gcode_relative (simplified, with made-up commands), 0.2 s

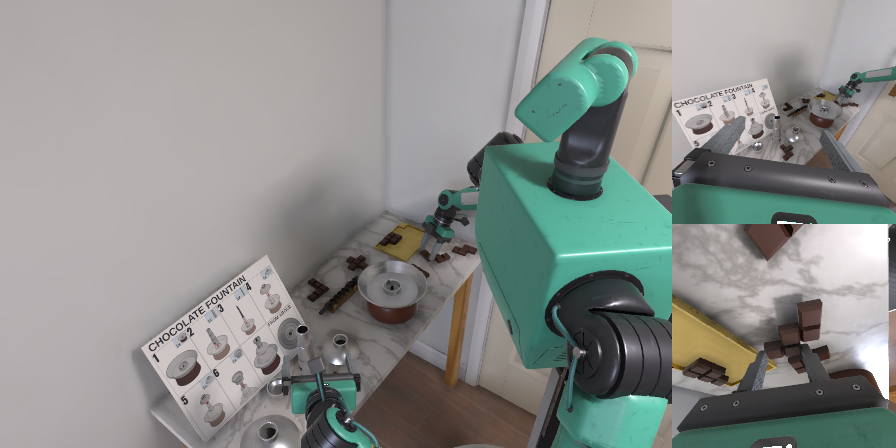R 108 -696 39, 38 16 -91, -39 92 0, 50. L 482 23 389, 10 -95 -29, -99 -7 -11, 110. Base. Camera 434 638 1163, -1 -81 -59, -100 5 -5

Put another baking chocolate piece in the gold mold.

T1 G91 G1 X0.4 Y-9.9 Z25.9 A-0.1 B0.1 C-9.0 S45.4
